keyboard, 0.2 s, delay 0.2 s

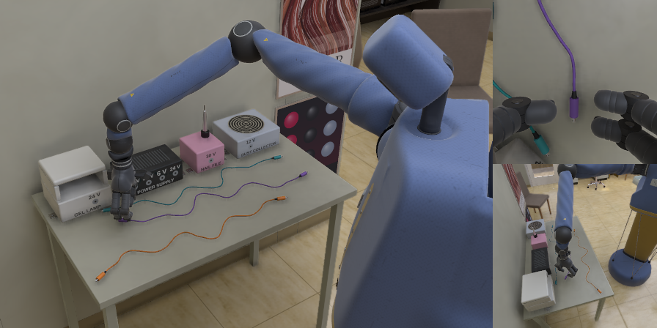R -359 1209 1498, 0 100 -1, -10 -1 -99, 35, tips 0 -30 159, 15 28 160, -15 28 160. Base. Camera 1257, 1 56 83, 100 -2 0

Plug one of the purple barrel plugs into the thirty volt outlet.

> a3 f12 q1 x2 thumb 0 2 0 index 0 -2 0 middle 0 -2 0
